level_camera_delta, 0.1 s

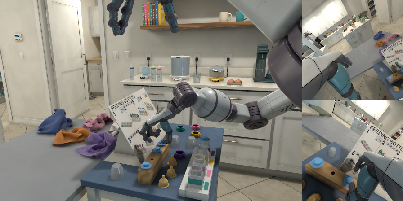R 16 439 943, 0 100 0, -94 0 33, 25, tips 24 27 133, 25 90 135, 9 54 92. L -13 -32 602, 0 100 0, 96 0 -29, 119, tips 22 14 152, 30 -130 154, 6 -130 154. Base. Camera 535, 0 25 97, 100 2 0

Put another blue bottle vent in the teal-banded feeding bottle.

R500508500500500500497t500503500i500497500m500500500 L500500500 B500500500
